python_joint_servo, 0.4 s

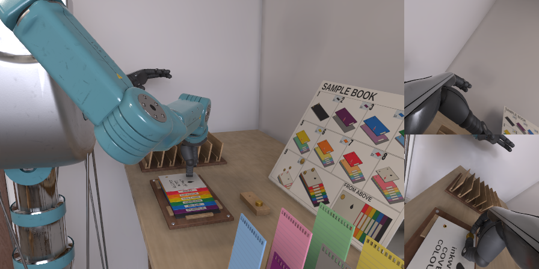R joints 38 30 -66 99 53 -53 -16, 379 -30 27, 0 0 -100, 29 96 0, 4, tips 17 33 107, 18 61 108, 7 44 74. L joints -43 43 12 121 18 26 93, 347 293 241, 54 -84 -6, -80 -49 -34, 96, tips 15 12 123, 21 -106 124, 4 -106 125. Torso joints 417. Base. Camera 151 -943 384, 27 93 -25, 96 -28 -1
right.servo_j([0.667, 0.516, -1.159, 1.736, 0.928, -0.919, -0.284])
right.gripper.move(0.004)
right.move_thumb(0.017, 0.033, 0.107)
right.move_index(0.018, 0.061, 0.108)
right.move_middle(0.007, 0.044, 0.074)
left.servo_j([-0.758, 0.747, 0.214, 2.115, 0.313, 0.450, 1.618])
left.gripper.move(0.096)
left.move_thumb(0.015, 0.012, 0.123)
left.move_index(0.021, -0.106, 0.124)
left.move_middle(0.004, -0.106, 0.125)
torso.move(0.417)
base.move(0.000, 0.000, 0.000)

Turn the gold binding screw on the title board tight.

right.servo_j([0.561, 0.506, -1.093, 1.822, 0.647, -0.963, 0.046])
right.gripper.move(0.000)
right.move_thumb(0.018, 0.043, 0.100)
right.move_index(0.020, 0.048, 0.101)
right.move_middle(0.007, 0.044, 0.071)
left.servo_j([-0.758, 0.746, 0.214, 2.116, 0.313, 0.449, 1.617])
